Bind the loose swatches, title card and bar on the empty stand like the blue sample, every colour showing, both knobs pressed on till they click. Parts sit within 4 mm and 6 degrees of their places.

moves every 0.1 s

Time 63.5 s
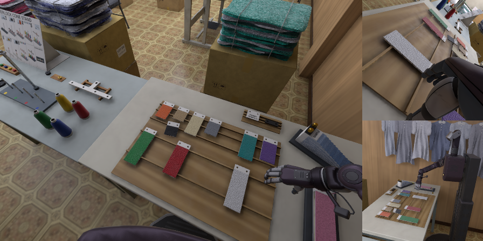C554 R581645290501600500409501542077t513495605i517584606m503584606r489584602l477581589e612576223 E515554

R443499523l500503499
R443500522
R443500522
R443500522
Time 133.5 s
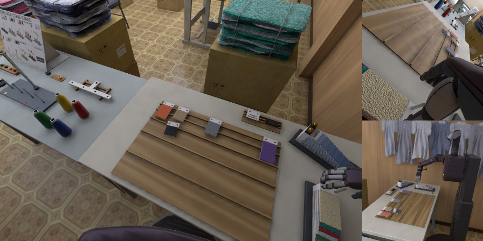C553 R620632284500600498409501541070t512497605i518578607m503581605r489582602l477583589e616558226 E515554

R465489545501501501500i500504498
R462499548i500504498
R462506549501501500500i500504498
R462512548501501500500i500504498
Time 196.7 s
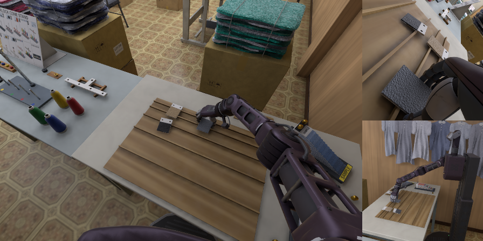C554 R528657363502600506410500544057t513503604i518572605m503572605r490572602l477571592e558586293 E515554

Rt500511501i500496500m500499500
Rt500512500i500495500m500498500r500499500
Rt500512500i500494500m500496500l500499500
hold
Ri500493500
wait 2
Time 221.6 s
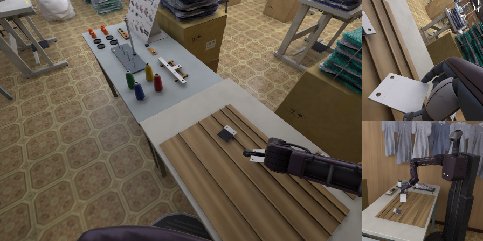C554 R580639314523597494546494588037t513505604i513572605m505537556r492535550l482534546e608567259 E515554

R499496503493492491500e493477525
R499496503494491491500e494483518
R500496503495491492500
R500497503495490492500t501506500i500494500m500500501
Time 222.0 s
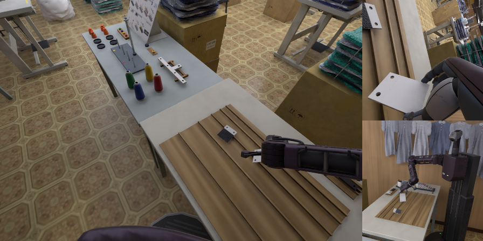C554 R581637315535593490535497593037t513505604i513572605m505537556r492535550l482534546e605560267 E515554

R500497502496490493500
R500497502497489493500
R501498502498488494500
R502498502498488495500
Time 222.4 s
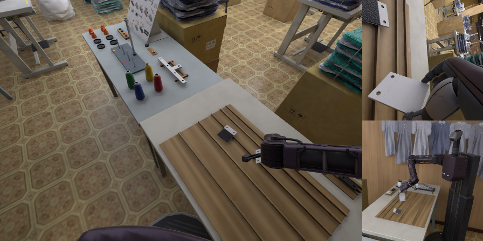C554 R582636317545589492521499598037t514505604i512572605m505537557r492535550l482534546e605559268 E515554

R503498502498488496500
R503498502499488496500
R503499502500487497500
R504499501500486497500
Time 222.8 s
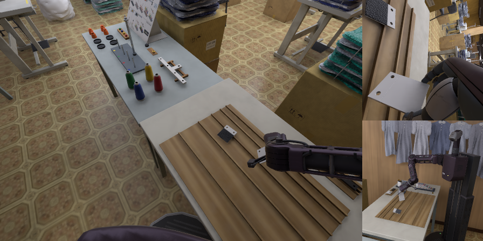C554 R583636318551586498504500600037t514505604i512572605m505537557r492535550l482534546e607557265 E515554

R505499501500487498500e509502482
R506499502500487499500e510505478
R507499502500487500500e510505476
R508499501500487500500e509501478
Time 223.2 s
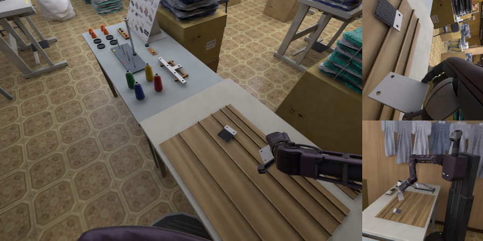C554 R586635319552585507486500599037t514505604i512572605m505537557r492535550l482534546e610558258 E515554

R508499502500486500500e509500477
R509500502500486501500e507502478
R511500502500487500500e507501478
R513500502501487500500e505498483
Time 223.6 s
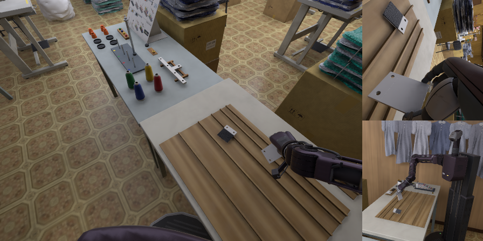C554 R590635320549585517467500595037t514505604i512572605m505537557r492535550l482534546e613558250 E515554

R515500503501487500500
R518501504500487500500
R523502505500487500500
R527503505500488500500
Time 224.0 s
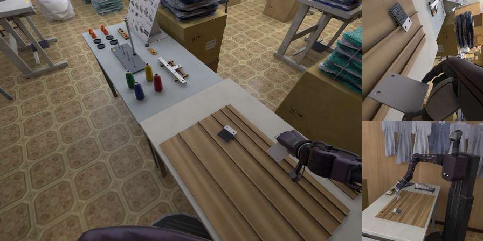C554 R597636322546585526451500587037t514505604i512572605m505537557r492535550l482534546e615556245 E515554

R528503504500492500500
R523502504500496500500
R513501502
hold
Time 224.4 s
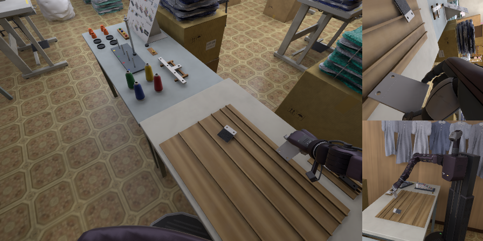C554 R606637324543585529444500583037t514505604i512572605m505537557r492535550l482534546e615555244 E515554

R499499500500500500500
R499499500
hold
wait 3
R498500499
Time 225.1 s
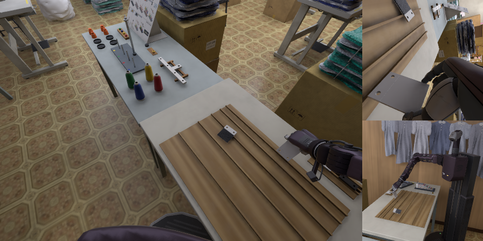C554 R606637324543585529444500583037t514505604i512572605m505537557r492535550l482534546e615555244 E515554

hold
hold
hold
R505501504
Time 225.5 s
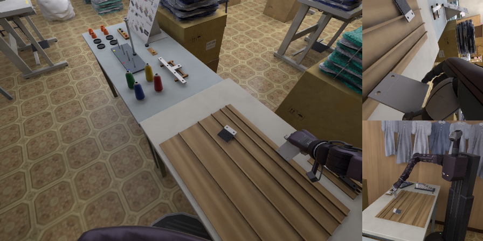C554 R606637324543585529444500583037t514505604i512572605m505537557r492535550l482534546e615556244 E515554

R511503508
R512508509
R509512507
R501513501
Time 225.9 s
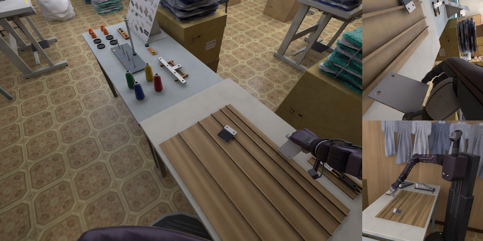C554 R611641327543585529444500583037t514505604i512572605m505537557r492535550l482534546e614557246 E515554

R494509496
R487503491
R484498489
R481497488
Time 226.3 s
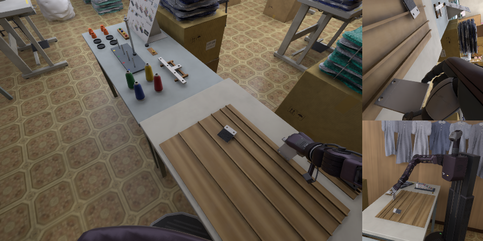C554 R606642324543585529444500583037t514505604i512572605m505537557r492535550l482534546e614560245 E515554

R481499488
R481502488
R483504489
R484508489
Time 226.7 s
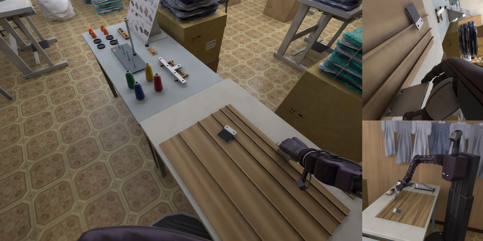C554 R599643319543585529444500583036t514506604i512570606m505537557r492535550l482534546e615561242 E515554

R484510490t499505500i501496500
R486514491t499503500i501498500r500500501l500499501
R489516493t499498500i500504500m500500505r500498503l501498503
R492519495t499497500r500498503
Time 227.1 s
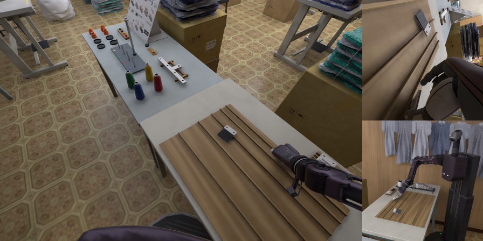C554 R595649316543585529444500583033t513508604i513570606m505537560r492534552l483533547e614565241 E515554

R495517498m500500504r500499503l500499502e497509505
Rl500500501
R499502500i500501500
Rr500500501l500500501
Rt500499500i500501500
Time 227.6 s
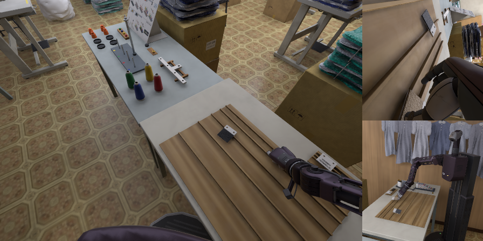C554 R594653315543585529444500583035t513507604i513572606m505537562r492533555l482532549e613568243 E515554

R501495501t500491500i500509500
R504487502l500501501
R509486502497499503500
R514491503494498508500
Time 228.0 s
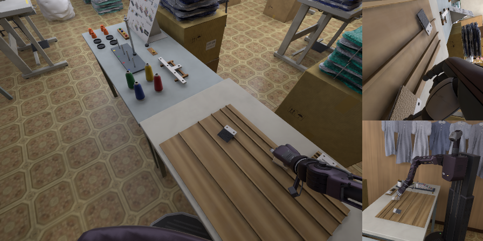C554 R596649316541587527443501582048t513498604i513581606m505537562r492533555l482533550e614565242 E515554

R514498504491496512500
R511501504489496514500
R508502504489496515500
R508502504489496515500
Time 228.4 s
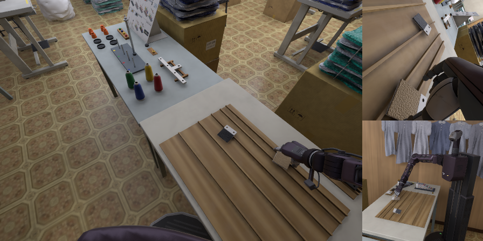C554 R600650317521596516439500579049t513498604i513581606m505537562r492533555l482533550e613557249 E515554

R507503503489496514500e491491529
R506505502489496514500
R504508500489496512500
R502508501492497509500
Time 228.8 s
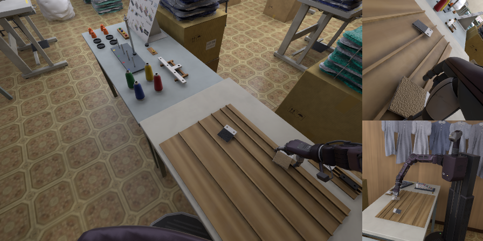C554 R602652317503600503434500576049t513498604i513581606m505537562r492533555l482533550e609555260 E515554

R500506501495498505500
hold
hold
hold
hold
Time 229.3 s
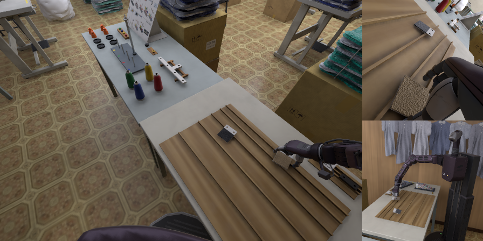C554 R602653318500600500434500575049t513498604i513581606m505537562r492533555l482533550e608557263 E515554

Rt500499500i501502500m500500505
Rt500496500i503505500m499505521
Rt500494499i506507499m499525537
R499499499t500493499i506506499m500545536
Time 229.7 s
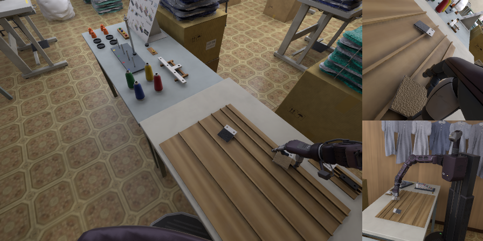C554 R602653318500600500434500575062t513493604i518587605m505548592r492533555l482533550e608557263 E515554

Ri502503499m502543521
Ri502501500m500531506
Ri501500500m500515500
hold
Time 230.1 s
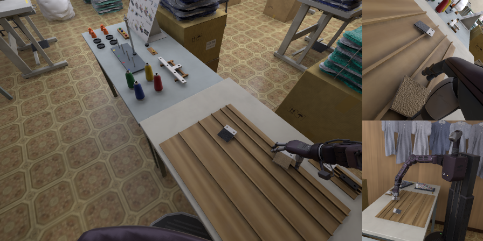C554 R603653317500600500434500575081t513489603i520589605m505589605r492533555l482533550e608557263 E515554

R499501500t500505501i500495501m500495500
R499505500500500501500i500493501m500494500e500510496
R499509500t500507501
R500508499i500499500m500499500
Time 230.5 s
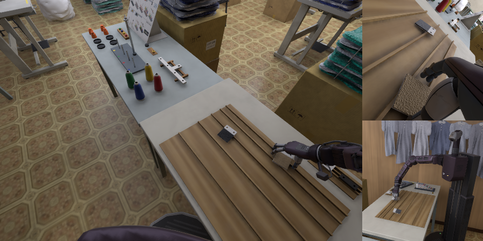C554 R603656318499600500434500575075t513496604i520582606m505584605r492533555l482533550e608561262 E515554

R499504500t500509501i500498500m500497500r500501499l500500498
R498501500t500503500i500499500r500501500l500500499
Rt500507501i500496500m500495500r500501499l500500498
Rt500497500i500501500m500500501r500500501l500500501
Ri500501500m500501500
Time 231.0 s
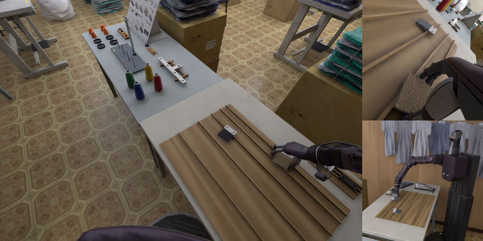C554 R602657318499600500434500575065t513502605i520579606m505580605r492534555l482533549e607562263 E515554

Rt500497499i500500499m500499500
Rt500508500i500490500m500490500
R499500500t500503500i500499500m500498500e501504496
Rt500503500i500495500m500496500
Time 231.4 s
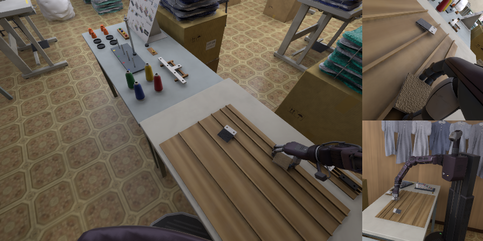C554 R602657318499600500434500575059t513503605i520575605m505575606r492534555l482533550e607562262 E515554

Rt500502500i500496500m500496500
Ri500496500
Rt500500499i500497500m500499500
Rt500503500i500499500m500499500
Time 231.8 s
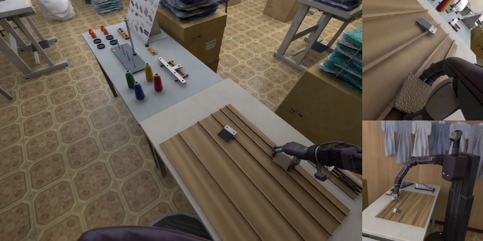C554 R602657318499600500434500575057t513503605i520572605m505573606r492534555l482533550e608563262 E515554

Rt500509500i500497500m500497499r500500497l500500498
Rl501500498
Rt500510500i500495500m500494499
Rt500509500r500500498l501500498
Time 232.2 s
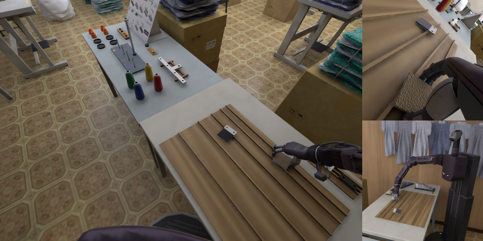C554 R602657318499600500434500575055t513505605i520572605m505573605r492534553l482533548e608563262 E515554

R499497499r500500498
R499490499r500500498l500500498
R499479499r500500498l500500498e507486491
R499466499e510478485
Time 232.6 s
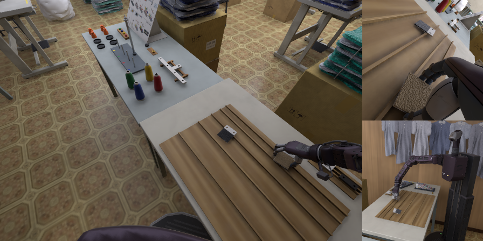C554 R602654317500600500434500575055t513505605i520571605m505573605r492534551l482533546e609560260 E515554

R499456500r499500498l500500498e511473480
R499451500e510471479
R498450500e509475477
R498450500r500501499l500501499e508480475
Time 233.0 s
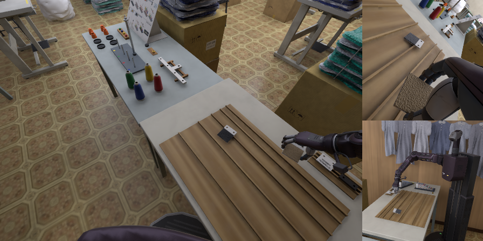C554 R602636318500600500434500575055t513505605i520571605m505573605r491534549l482533544e613549252 E515554

R499453500e506484476
R500463499e504489482
R499474499e503496488
R499486500r500501499l500501499e501497493
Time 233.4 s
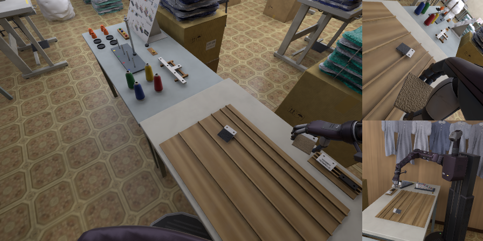C554 R602621318500600500434500575055t513505605i520571605m505573605r492534548l482534544e615544245 E515554

Re500499499
hold
R498500500
hold
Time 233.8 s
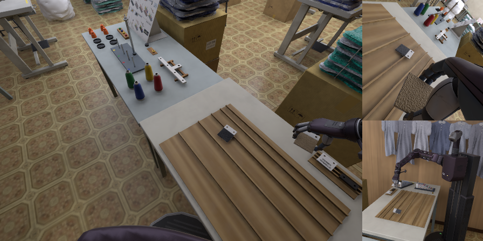C554 R602619318499600500434500575055t513505605i520571605m505573605r492535547l482535543e615543244 E515554

B500500496
B501501485
B502503471
B503504457
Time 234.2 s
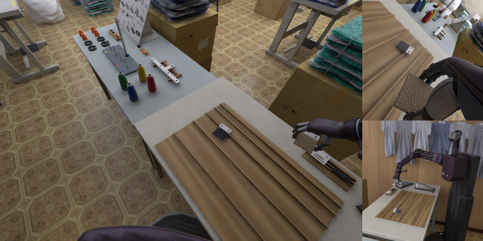C554 R602619318499600500434500575055t513505605i520571605m505573605r492535547l482535543e614543246 E515554

B504505445
B504505435
B504506430
B505506428
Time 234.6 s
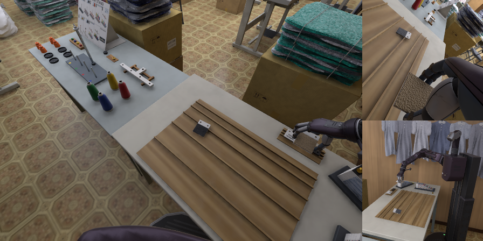C554 R602619318499600500434500575055t513505605i520571605m505573605r492535547l482535543e614543247 E515554

B505506429
B504505433
B504505440
B503505449
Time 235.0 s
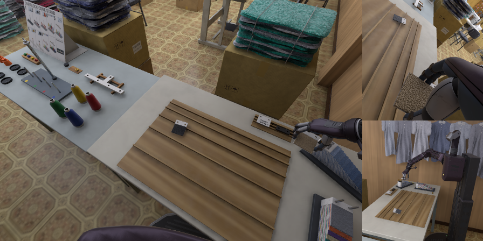C554 R602619318499600500434500575055t513505605i520571605m505573605r492535547l482535543e614543247 E515554

B502504461
B502502475
hold
hold
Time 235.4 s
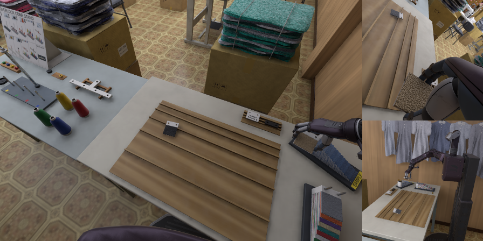C554 R602619318499600500434500575055t513505605i520571605m505573605r492535547l482535543e615543244 E515554

hold
hold
hold
R500494495500499500500
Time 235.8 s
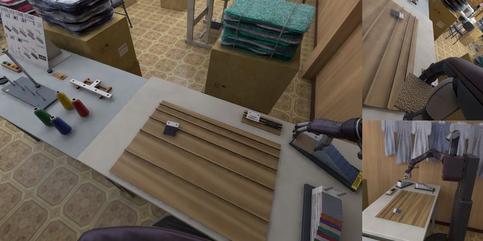C554 R602619317499600500434500575055t513505605i520571605m505573605r492535547l482535543e615543244 E515554

R503491488500498500500e503503483
R508492474500495500500e506512470
R513497460499493500500e506516460
R517503450499491500500e503514458
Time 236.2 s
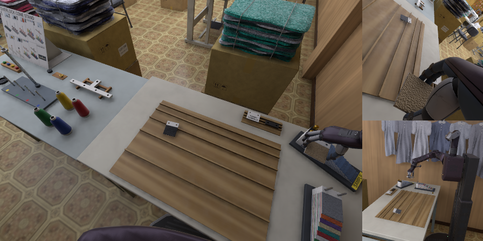C554 R607617306499600499428500570055t513505605i520571605m505573605r492535547l482535543e616547234 E515554

R516508448499490500500e501511462
R516513449499490500500e498510465
R516517451498491500500e497508471
R515524454498492501500e497507479
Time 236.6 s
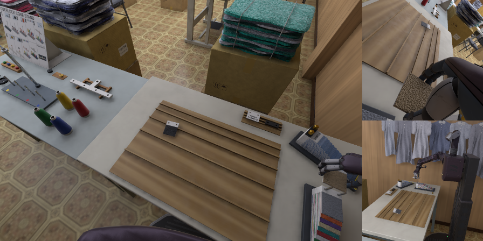C554 R614622286499600498420501560055t513505605i520571605m505573605r492535547l482535543e616551220 E515554

R513528459499492501500e498506487
R509528472499494500500e499504498
R505524485e500503505
R501515495e501502506
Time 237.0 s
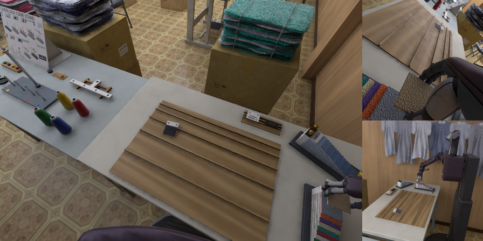C554 R617633276499600497416501554055t513505605i520571605m505573605r492535547l482535543e616552217 E515554

Re500501503
hold
hold
hold
R502500499
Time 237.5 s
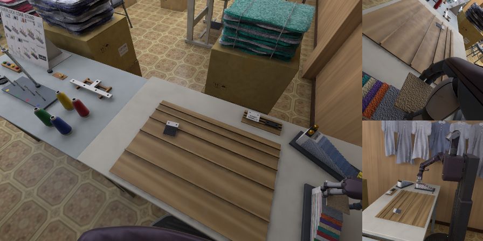C554 R617634276499600497416501554055t513505605i520571605m505573605r492535547l482535543e616553218 E515554

R505500498
R506500497
R505500498
R504502498
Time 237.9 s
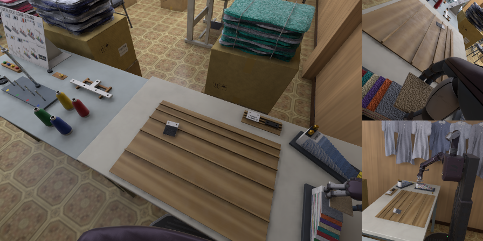C554 R619634275499600497416501555055t513505605i520571605m505573605r492535547l482535543e616553218 E515554

R502503499
R501504500
R500505500
R499506500
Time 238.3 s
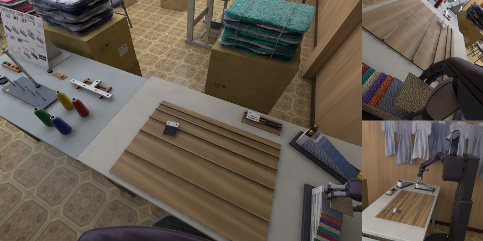C554 R620636275499600497416501554055t513505605i520571605m505573605r492535547l482535543e616553219 E515554

R498506500
hold
hold
hold
R499501500t501511500i499494500r500501500
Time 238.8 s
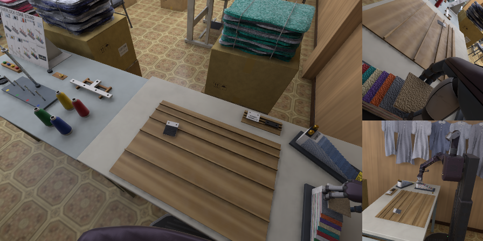C554 R620637275499600497416501555055t513505605i520571605m505573605r492535547l482535543e616553220 E515554

R500504500t501515499i499492499m500492499
R500509500t501516499
R499512500
R499512500i499492500
